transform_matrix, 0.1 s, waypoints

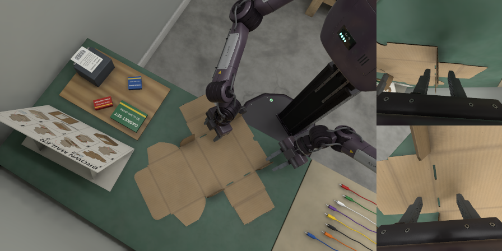R 505 -58 840, 21 0 -98, 0 100 0, 70. L 360 171 861, 70 1 -71, -1 100 0, 36. Base. Camera 776 180 1974, -16 -25 -95, -89 46 3
right matrix: -0.977 -0.003 0.212 0.505 -0.003 1.000 -0.002 -0.058 -0.212 -0.002 -0.977 0.840; gripper: 0.070
left matrix: -0.712 -0.007 0.702 0.360 -0.003 1.000 0.007 0.171 -0.702 0.003 -0.712 0.861; gripper: 0.036
base: 0.000 0.000 0.000

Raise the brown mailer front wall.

right matrix: -0.977 -0.003 0.214 0.516 -0.003 1.000 -0.001 -0.059 -0.214 -0.001 -0.977 0.833
left matrix: -0.718 -0.010 0.695 0.360 -0.006 1.000 0.008 0.171 -0.696 0.002 -0.719 0.861; gripper: 0.035
